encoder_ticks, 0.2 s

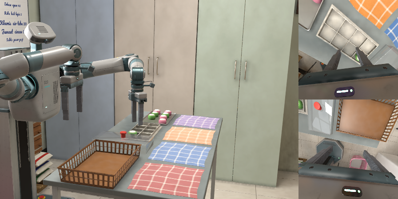R joints 131 66 -103 130 -62 98 -116, 403 -333 201, 0 0 -100, 0 -100 0, 128. L joints 102 24 -98 100 -80 85 -63, 590 68 68, 0 0 -100, 66 -75 0, 62. Torso joints 559. Base. Camera 1005 -1646 569, -20 96 -21, 98 20 2
3536,2799,870,3531,1341,3160,731,128,3206,2324,933,3190,1135,3012,1327,62,559,0,0,2048

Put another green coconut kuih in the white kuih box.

3536,2799,870,3530,1341,3160,731,128,3207,2407,932,3216,1130,3025,1271,62,559,0,0,2048
